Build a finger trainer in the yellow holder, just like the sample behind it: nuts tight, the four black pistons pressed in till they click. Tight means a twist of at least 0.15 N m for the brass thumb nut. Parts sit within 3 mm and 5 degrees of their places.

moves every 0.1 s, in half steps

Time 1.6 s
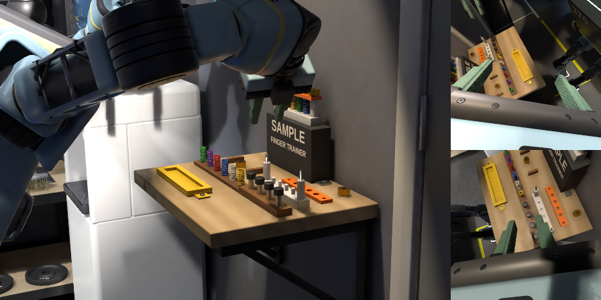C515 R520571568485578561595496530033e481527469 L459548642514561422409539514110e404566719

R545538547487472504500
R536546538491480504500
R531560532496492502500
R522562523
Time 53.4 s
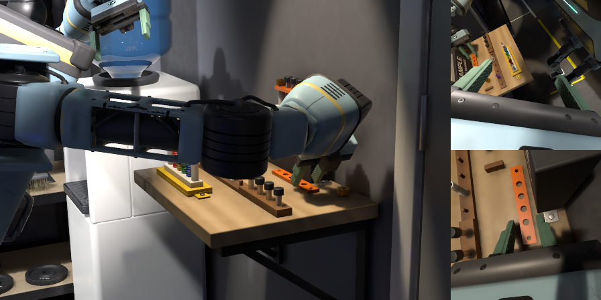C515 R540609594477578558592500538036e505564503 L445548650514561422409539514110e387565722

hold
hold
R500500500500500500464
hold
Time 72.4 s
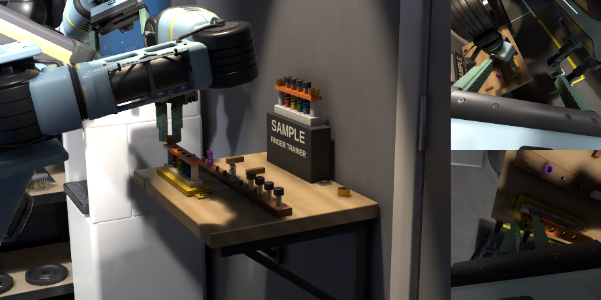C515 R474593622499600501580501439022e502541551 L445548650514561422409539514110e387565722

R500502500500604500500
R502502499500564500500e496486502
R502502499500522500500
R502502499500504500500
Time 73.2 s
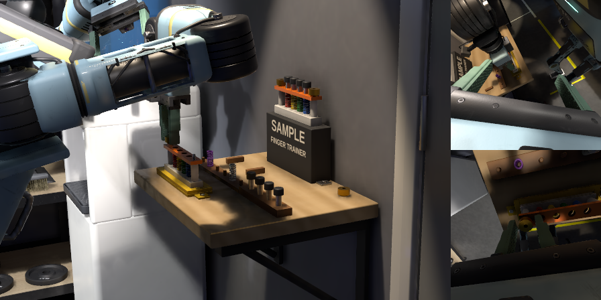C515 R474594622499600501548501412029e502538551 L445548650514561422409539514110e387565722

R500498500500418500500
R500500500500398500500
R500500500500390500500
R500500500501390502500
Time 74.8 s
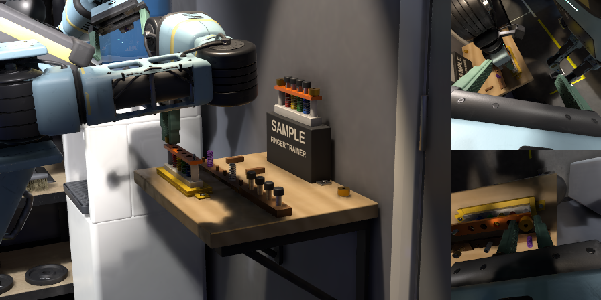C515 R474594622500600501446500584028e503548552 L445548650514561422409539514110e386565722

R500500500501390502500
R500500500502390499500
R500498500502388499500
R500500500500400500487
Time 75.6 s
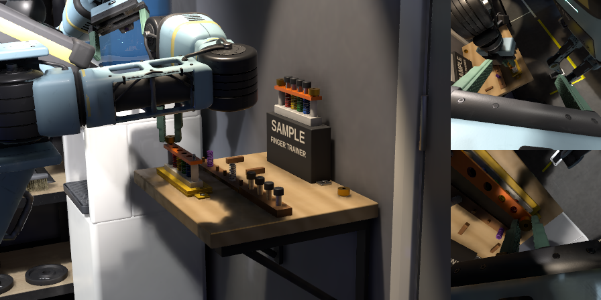C515 R474593622500600501403499525021e503550552 L445548650514561422409539514110e387565722

R500502500498610501500
R500502500498610501500
R500502500500610500500
R500502500499610498500e498484501
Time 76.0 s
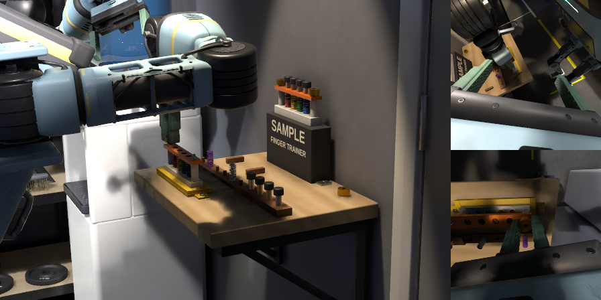C515 R474593622500600502452499588021e503549552 L445548650514561422409539514110e387565722

R500502500498612501500
R500502500498612501500
R499502498498610501500
R499502498500610500500
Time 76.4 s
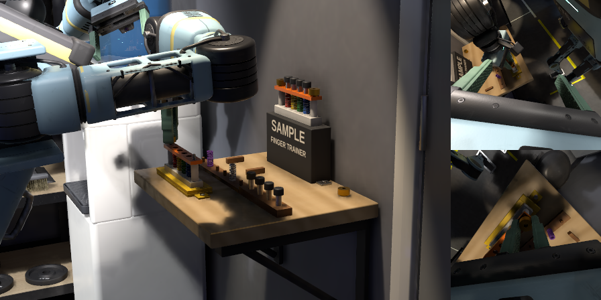C515 R474593622500600501533499594021e503546552 L445548650514561422409539514110e386565722

R499502498498612501500
R500502500498612501500
R500502500498612501500e499486498
R500502500500612500500
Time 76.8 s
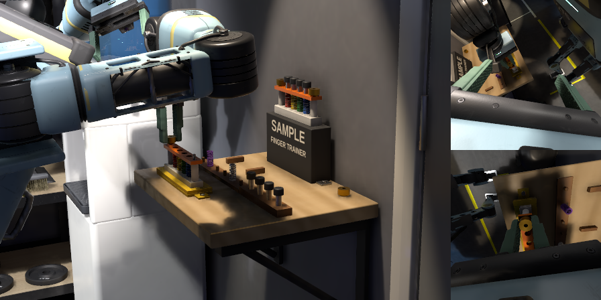C515 R474593622500600501592500538021e502544551 L445548650514561422409539514110e386565722

R500502500499610498500
R500502500500610500500
R500502500500612500500
R500502500498612501500
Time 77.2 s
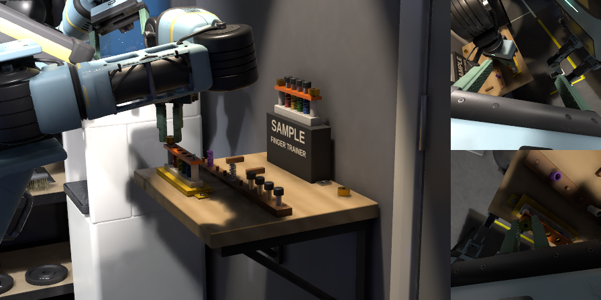C515 R474593622500600501590501457021e502542551 L445548650514561422409539514110e387565722

R500502500498612501500e498484501
R500502500500604500500
R500502500500564500500
R500502500500522500500
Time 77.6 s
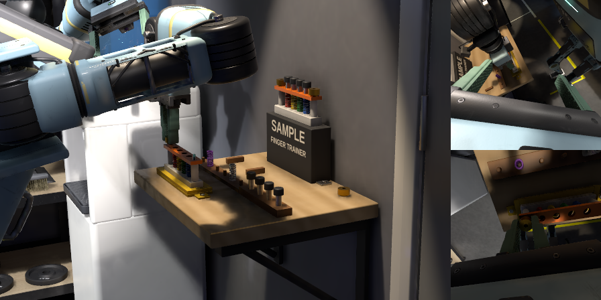C515 R474593622500600501542501409021e502539551 L445548650514561422409539514110e387565722

hold
R500502500500500500500
hold
R500502500500494500510
R500502500500472500508
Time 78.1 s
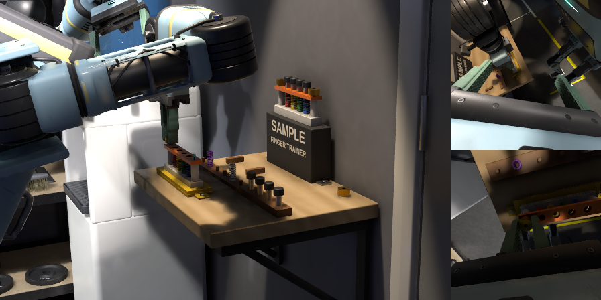C515 R474593622500600501542501409021e502539551 L445548650514561422409539514110e387565722

R500502500500446500500
R500500500501418502500
R500498500501398502500
R500498500500392500500
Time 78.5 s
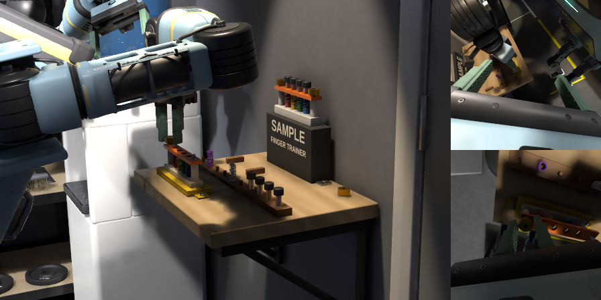C515 R474594622499600501584501446029e502542551 L445548650514561422409539514110e387565722

R500500500500390500500e501508502
R500500500500388500500
R500500500502388499500
R500500500503388501500
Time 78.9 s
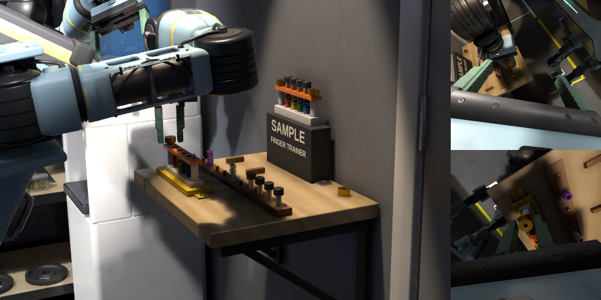C515 R474594622500600501597500526029e502544551 L445548650514561422409539514110e387565722

R500500500500390500500
R500500500500390500500e499502503
R501500502500388500500
R500500500500388500500
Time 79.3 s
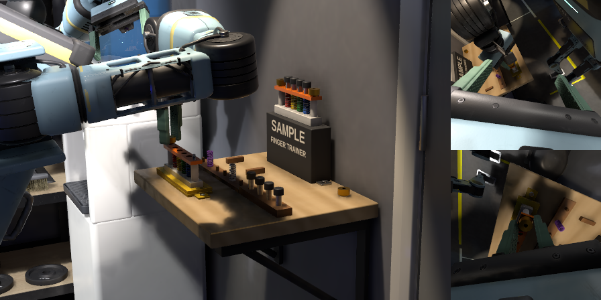C515 R474594622500600501545499589029e503545552 L445548650514561422409539514110e387565722

R500500500500390500500
R500500500500390500500
R500500500500388500500
R498500501501388502500
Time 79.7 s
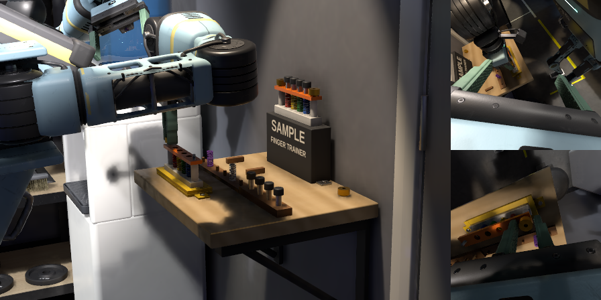C515 R474594622501600501464499593029e503548552 L445548650514561422409539514110e387565722

R500500500501390502500
R500500500500390500500
R500500500500388500500e500500500
R500500500500388500500
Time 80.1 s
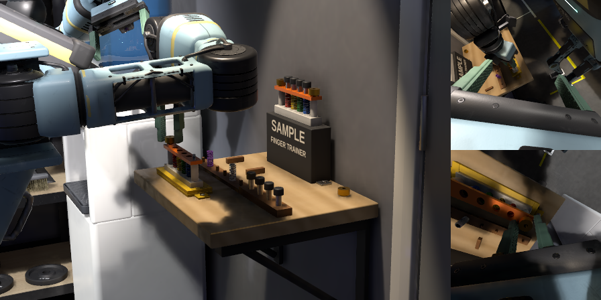C515 R474594622500600501407499536029e503550552 L445548650514561422409539514110e387565722

R500500500502402499486
R500500500500462500500
R500500500500530500500
R500500500500578500500
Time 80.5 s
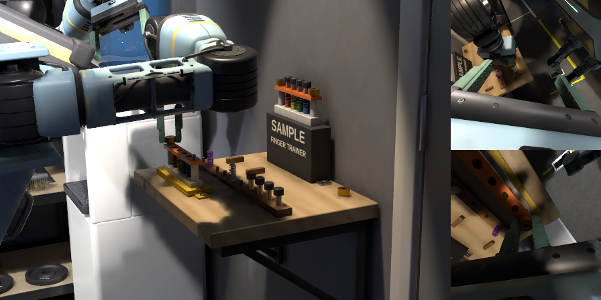C515 R474594622500600501400500507022e503550552 L445548650514561422409539514110e387565722

R500500500500602500500
R500500500498610501500
R500500500498610501490
R500500500499610498500
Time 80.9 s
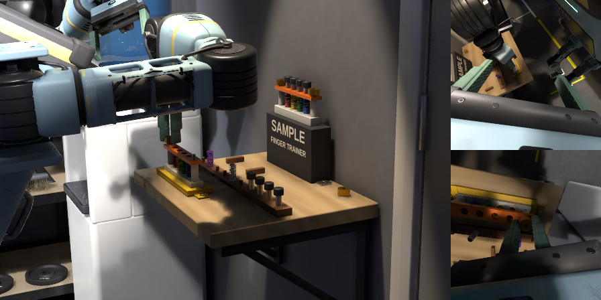C515 R474594622500600501435499576022e503549552 L445548650514561422409539514110e387565722

R500500500499612498500e499484498
R500500500500612500500
R500502500498612501500
R500502500498610501500
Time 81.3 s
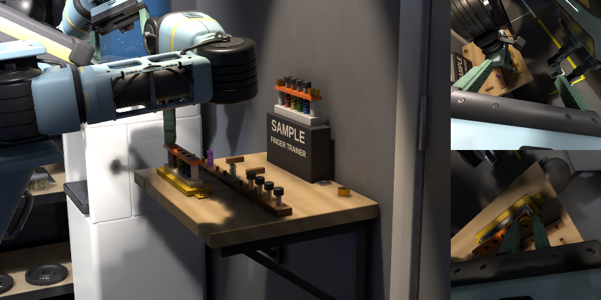C515 R474594622500600501513499599022e503547552 L445548650514561422409539514110e386565722

R500502500498610501500
R500502500500612500500
R499502498499612498500e499484498
R500502500498610501500
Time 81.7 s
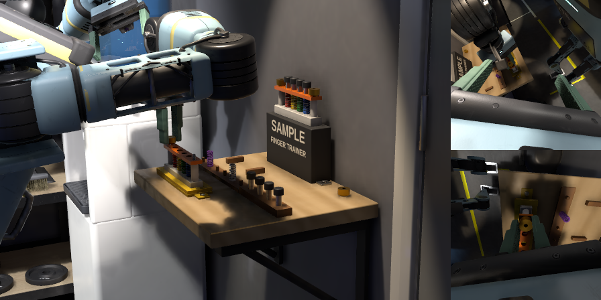C515 R474594622500600501582499557022e502545551 L445548650514561422409539514110e387565722

R500502500498610501500
R500502500498612501500
R499502498500612500500
R499502498500612500500
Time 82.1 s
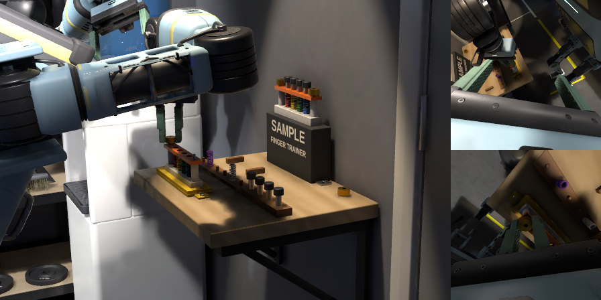C515 R474594622500600501597501477022e502543551 L445548650514561422409539514110e387565722

R500502500498610501500
R500502500498610501500e499482498
R500502500500604500500
R500502500499566498500
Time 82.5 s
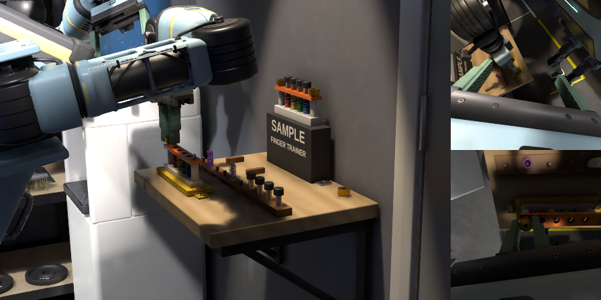C515 R474594622499600501550501413022e502539551 L445548650514561422409539514110e387565722

hold
R500502500500504500500
hold
hold
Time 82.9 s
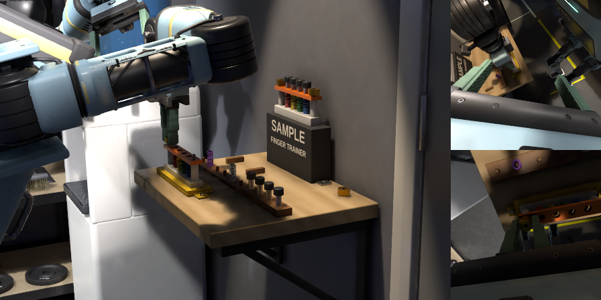C515 R474594622500600501540501409022e502539551 L445548650514561422409539514110e387565722

R500502500498472501510
R500502500498442501506
R500502500501416502500
R500500500501398502500
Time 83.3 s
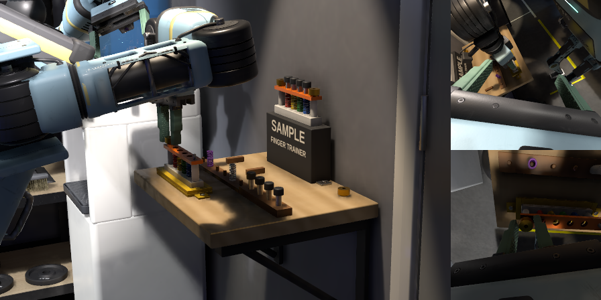C515 R474594622499600501571501430028e502541551 L445548650514561422409539514110e387565722

R502498499500390500500
R500500500502390499500
R500500500502390499500
R500500500500390500500e502508499
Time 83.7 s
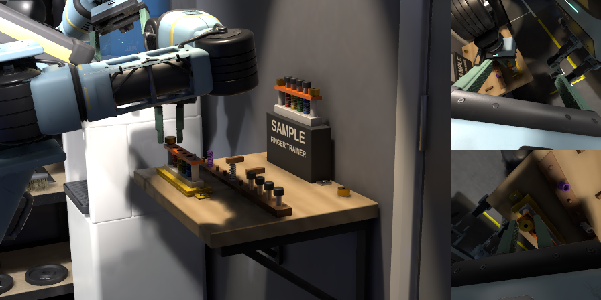C515 R474594622500600501600500505028e502544551 L445548650514561422409539514110e387565722

R500500500500388500500
R500498500501388502500
R500498500501388502500
R500500500500390500500e500504500
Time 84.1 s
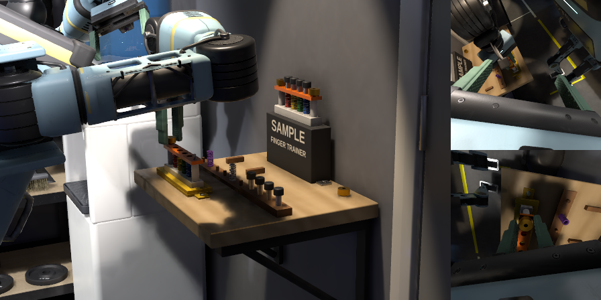C515 R474594622500600501563500578028e503546552 L445548650514561422409539514110e387565722

R500502500500390500500
R501500502500388500500
R500502500500388500500
R500500500502390499500
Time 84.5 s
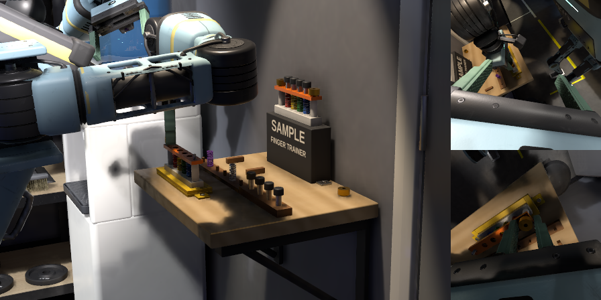C515 R474594622500600501485499599028e503548552 L445548650514561422409539514110e386565722

R498500501501390502500
R500500500500388500500
R500500500500388500500
R500500500500390500500e500498500
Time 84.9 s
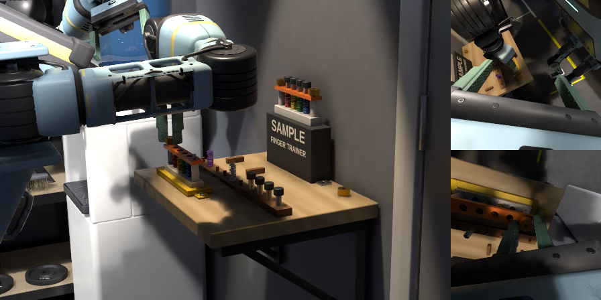C515 R474594622500600501416499555028e503550552 L445548650514561422409539514110e386565722

R500500500500390500500
R500498500500400500487
R500498500500460500500
R501500502500530500500
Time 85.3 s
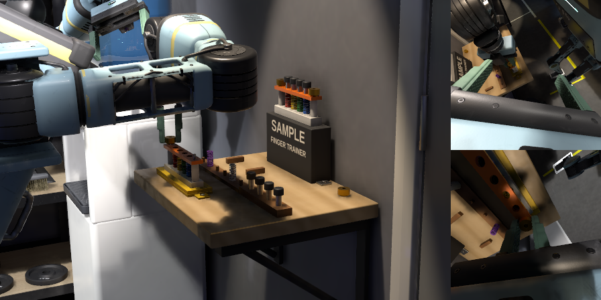C515 R474594622500600501400500497021e503550552 L445548650514561422409539514110e387565722

R500502500500578500500
R500502500500602500500
R500502500500610500492
R500502500500612500500
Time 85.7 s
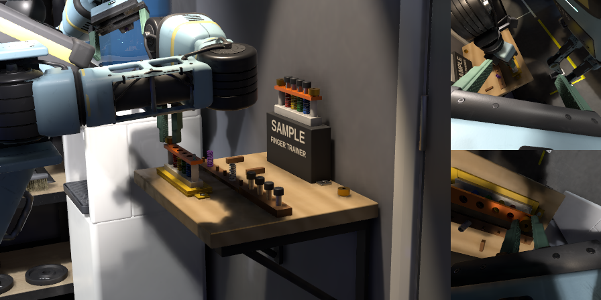C515 R474594622500600501421499561021e503550552 L445548650514561422409539514110e387565722

R500502500500612500500
R500502500500610500500
R500502500498610501500e498484501
R500502500498612501500
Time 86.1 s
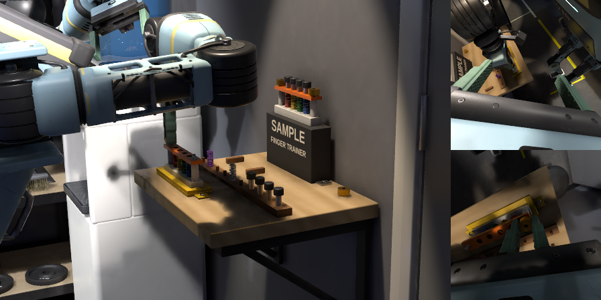C515 R474594622500600501492499600020e503548552 L445548650514561422409539514110e387565722

R499502498497612499500
R499502498497610499500
R500502500498610501500
R500502500498612501500
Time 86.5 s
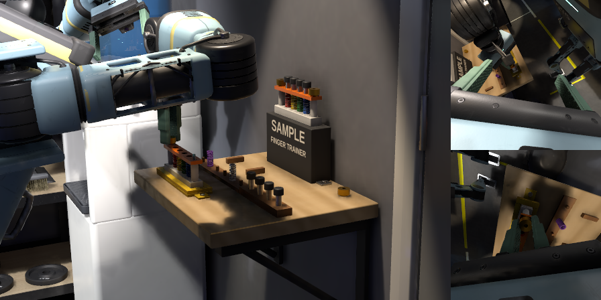C515 R474594622500600501569499573020e503546552 L445548650514561422409539514110e386565722

R499502498500612500500
R499502498499610498500
R499502498498610501500
R500502500498612501500e500486496
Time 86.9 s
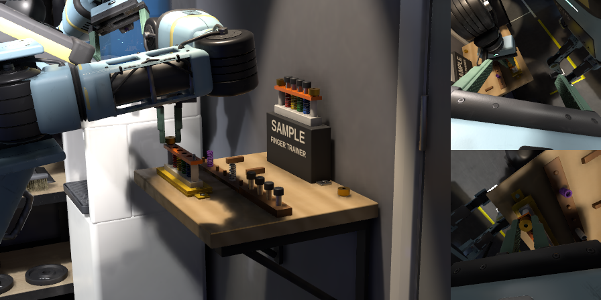C515 R474594622500600501600500498020e502544551 L445548650514561422409539514110e386565722

R500502500498612501500
R500502500498612501500
R500502500500612500500
R500502500500604500500
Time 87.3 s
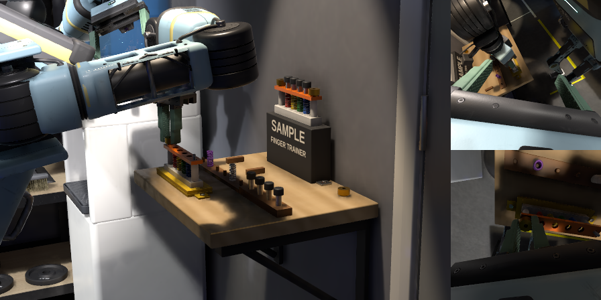C515 R474594622499600501565501424020e502541551 L445548650514561422409539514110e387565722

R500502500500564500500
R500502500498522501500
hold
R500502500500500500500
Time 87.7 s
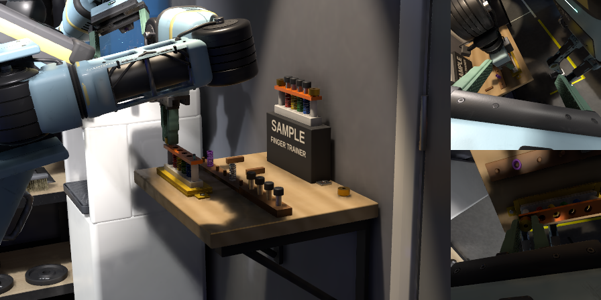C515 R474594622499600501541501409020e502540551 L445548650514561422409539514110e387565722

hold
hold
R500502500500472500510
R500502500500442500508
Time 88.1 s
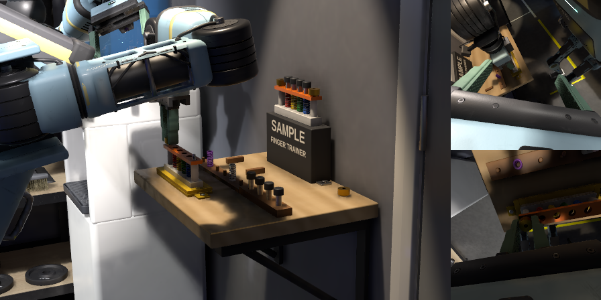C515 R474594622500600501547501412027e502540551 L445548650514561422409539514110e387565722

R500500500500416500500
R500498500500400500500e501508502
R500500500501392502500
R500500500501388502500
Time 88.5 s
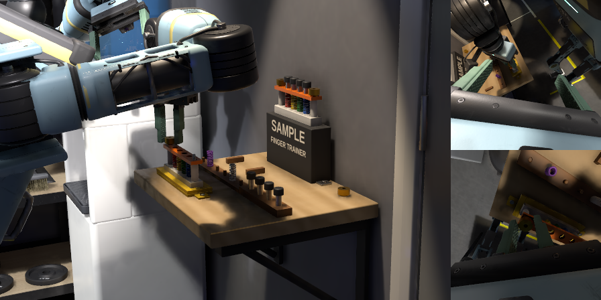C515 R474594622499600501593501464028e502543551 L445548650514561422409539514110e387565722

R501500502500388500500
R501500502500390500500
R500500500500390500500e500502500
R500500500502388499500
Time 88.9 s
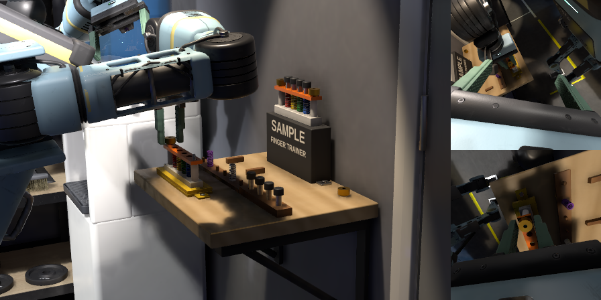C515 R474594622500600500589500545028e502545552 L445548650514561422409539514110e387565722

R500500500502388499500
R499502498500388500500
R500500500500390500500
R500500500500390500500
